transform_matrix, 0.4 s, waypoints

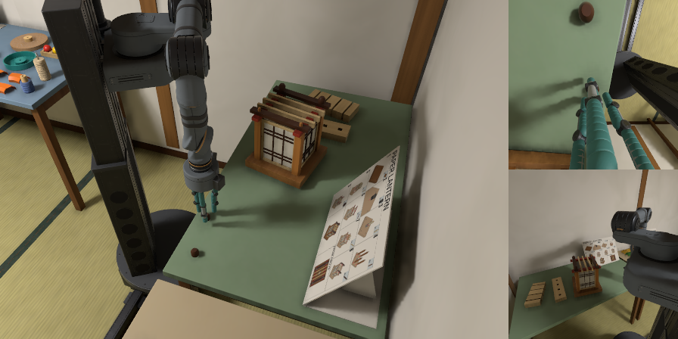R 173 -301 34, 0 0 -100, -97 -25 0, 39. Base. Camera 115 -1142 999, 18 70 -69, 97 -24 0
matrix: 0.245 -0.969 -0.003 0.173 -0.969 -0.245 0.002 -0.301 -0.002 0.003 -1.000 0.034; gripper: 0.039
base: 0.000 0.000 0.000

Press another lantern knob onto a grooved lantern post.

matrix: 0.245 -0.970 0.006 0.173 -0.970 -0.245 0.002 -0.302 -0.001 -0.007 -1.000 0.015
